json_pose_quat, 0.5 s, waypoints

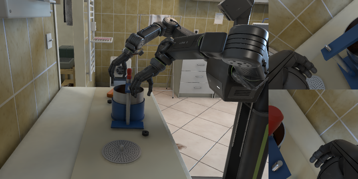R 591 -94 971, 0 0 -100, 91 42 0, 44, tips 12 11 105, 18 67 105, 3 67 105, -11 68 103, -23 70 92. L 485 191 984, -1 0 -100, -98 -18 1, 44, tips 13 -11 104, 18 -67 106, 3 -68 106, -11 -68 103, -23 -70 92. Base. Camera 538 997 1275, -3 -95 -32, -100 1 4
{"right": {"position": [0.591, -0.094, 0.971], "rotation": [0.000, 0.537, 0.844, 0.002], "gripper": 0.044, "thumb": [0.012, 0.011, 0.105], "index": [0.018, 0.067, 0.105], "middle": [0.003, 0.067, 0.105], "ring": [-0.011, 0.068, 0.103], "little": [-0.023, 0.070, 0.092]}, "left": {"position": [0.485, 0.191, 0.984], "rotation": [0.002, 0.769, -0.639, -0.003], "gripper": 0.044, "thumb": [0.013, -0.011, 0.104], "index": [0.018, -0.067, 0.106], "middle": [0.003, -0.068, 0.106], "ring": [-0.011, -0.068, 0.103], "little": [-0.023, -0.070, 0.092]}, "base": [0.000, 0.000, 0.000]}

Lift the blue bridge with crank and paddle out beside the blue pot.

{"right": {"position": [0.547, -0.069, 1.028], "rotation": [-0.002, 0.680, 0.733, 0.002], "index": [0.018, 0.068, 0.105], "little": [-0.023, 0.069, 0.091]}, "left": {"position": [0.536, 0.144, 1.027], "rotation": [-0.001, 0.709, -0.705, 0.001], "index": [0.018, -0.068, 0.106], "middle": [0.003, -0.068, 0.105], "little": [-0.023, -0.069, 0.092]}}
